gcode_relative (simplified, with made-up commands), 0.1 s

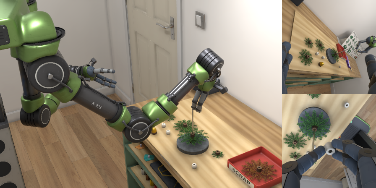R 643 -166 236, -23 15 -96, -79 -60 10, 10, tips 0 -14 145, 12 13 146, -12 12 146. L 448 288 222, 81 -54 -22, -19 -61 77, 126, tips 0 75 145, 12 -74 147, -12 -74 147. Base. Camera -57 -1266 1005, 34 81 -48, 91 -41 -6

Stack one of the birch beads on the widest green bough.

T1 G91 G1 X0.7 Y16.7 Z3.5 A0.0 B0.4 C2.0 S0.0
T2 G91 G1 X0.0 Y0.3 Z-0.1
